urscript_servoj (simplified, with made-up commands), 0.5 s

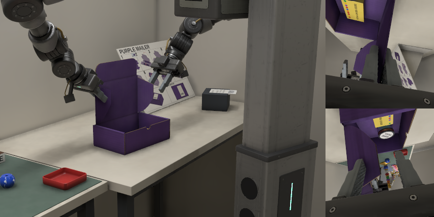R joints 64 22 -102 89 -33 10 44, 433 17 170, -20 71 -68, -96 -27 0, 48. L joints 58 58 -103 101 -17 10 45, 442 234 161, 16 -73 -67, 98 22 0, 8. Torso joints 943. Base. Camera -968 1044 540, 77 -58 -25, -60 -80 0
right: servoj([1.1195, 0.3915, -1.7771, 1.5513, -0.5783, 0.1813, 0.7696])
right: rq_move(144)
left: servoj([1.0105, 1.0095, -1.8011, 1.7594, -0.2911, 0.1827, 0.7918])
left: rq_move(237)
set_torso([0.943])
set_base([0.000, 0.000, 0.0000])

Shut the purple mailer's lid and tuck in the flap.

right: servoj([1.0684, 0.3707, -1.7846, 1.5844, -0.5531, 0.1121, 0.7655])
right: rq_move(145)
left: servoj([0.8944, 1.0569, -1.8030, 1.9020, -0.0856, -0.0610, 0.5587])
left: rq_move(254)
set_base([0.000, 0.000, -0.0002])
